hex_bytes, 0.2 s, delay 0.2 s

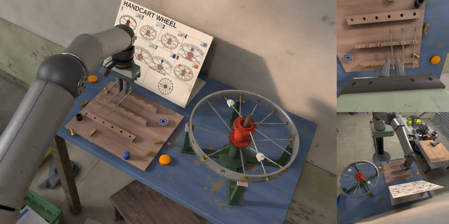R -88 844 837, 0 100 0, -87 0 49, 14. Camera 916, 6 75 66, 100 -9 0

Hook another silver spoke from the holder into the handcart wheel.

7FE80380D800800800E10
